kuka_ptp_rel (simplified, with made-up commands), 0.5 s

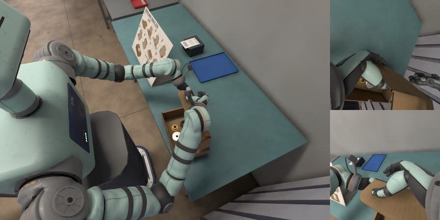R joints 41 14 -21 104 69 -87 95, 500 40 1034, -16 81 -56, 98 5 -20, 56, tips 18 7 105, 18 76 105, 4 76 105. L joints 34 25 -19 92 90 -81 128, 522 44 952, 0 -100 -10, -46 -9 89, 50, tips 6 -8 104, 17 -70 105, 4 -71 105. Torso joints 288. Base. Camera 277 -294 1589, 14 48 -87, 94 -33 -3

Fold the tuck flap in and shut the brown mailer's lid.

R: PTP_REL {A1 -1.91, A2 2.33, A3 1.47, A4 -3.44, A5 5.47, A6 -3.38, A7 4.40}
R: GRIP(66.2)
R: SET_thumb({thumb_x -5.6, thumb_y -0.9, thumb_z -0.7})
L: PTP_REL {A1 0.05, A2 0.04, A3 0.00, A4 0.05, A5 0.04, A6 -0.03, A7 0.08}
L: GRIP(48.0)
L: SET_thumb({thumb_x 4.3, thumb_y -0.2, thumb_z 0.0})
L: SET_middle({middle_x -1.1, middle_y 0.1, middle_z 0.2})
